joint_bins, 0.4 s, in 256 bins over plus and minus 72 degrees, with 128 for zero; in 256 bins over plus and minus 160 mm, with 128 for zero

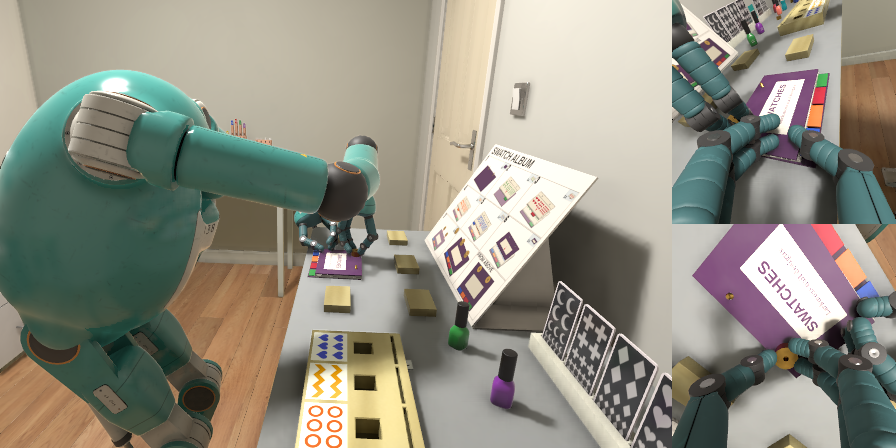R joints 95 21 -63 82 -107 98 126, 473 62 33, -1 -2 -100, -66 75 -1, 13, tips 0 -15 144, 12 12 146, -12 17 147. L joints 31 69 -34 125 -81 26 -160, 399 99 28, 27 -86 -43, -93 -11 -36, 7, tips 0 13 145, 12 -12 146, -12 -12 146. Torso joints 421. Base. Camera 294 -836 388, 13 94 -31, 99 -13 3

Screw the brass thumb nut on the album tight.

125 127 133 129 123 132 188 36 128 120 130 128 134 130 128 138 131 128 128 128 128 128 128 128 34 128 128 128 128 128 128 128 128 128 128 128 128 128
